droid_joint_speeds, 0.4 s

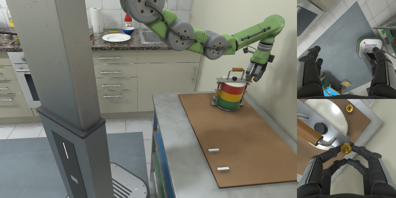R joints 36 51 8 48 129 136 107, 561 -550 188, 0 0 -100, 97 -25 0, 21, tips 18 -19 147, 18 19 146, -18 7 143, -18 -6 143. L joints 49 -27 85 60 72 -161 113, 325 477 196, 0 0 -100, 0 -100 0, 126, tips 18 74 147, 18 -74 147, -18 -74 147, -18 74 147. Torso joints 819. Base. Camera -459 -579 629, 70 44 -56, 55 -83 3

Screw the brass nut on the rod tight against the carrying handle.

[0.00, -0.06, 0.00, 0.11, -0.07, 0.09, 0.54, 0.95, 0.000, 0.000, 0.000, 0.000, 0.000, 0.000, 0.000, 0.000, 0.000, 0.000, 0.000, 0.000, 0.00, 0.00, 0.00, 0.00, 0.00, 0.00, 0.00, 0.00, 0.000, 0.000, 0.000, 0.000, 0.000, 0.000, 0.000, 0.000, 0.000, 0.000, 0.000, 0.000, 0.000, 0.000, 0.000, 0.000]
